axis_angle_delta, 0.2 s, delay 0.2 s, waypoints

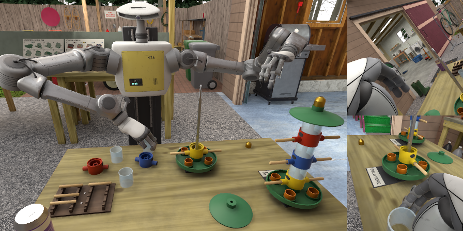R 471 -18 39, -27 32 -91, 76 65 0, 45, tips 14 20 134, 26 81 136, 7 81 135, -11 43 71. L 552 434 312, 29 -40 -87, -51 70 -50, 66, tips 12 -10 134, 25 -92 136, 7 -92 135, -11 -44 72. Base. Camera 1238 -66 513, -89 19 -41, 20 98 1

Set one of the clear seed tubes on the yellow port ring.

right position: 0.1 0.1 0.1; rotation: 0.00 -0.36 -0.93 0.5; gripper: 4.0; thumb: 0.0 -0.1 0.0; index: 0.0 -0.2 0.0; middle: 0.0 -0.6 0.0; ring: 0.0 0.0 0.0
left position: 0.0 0.0 0.0; rotation: 0.17 0.93 0.33 0.3; gripper: 6.6; thumb: 0.0 0.0 0.0; index: 0.0 0.0 0.0; middle: 0.0 0.0 0.0; ring: 0.0 0.0 -0.2
base: 0.0 0.0 -0.1
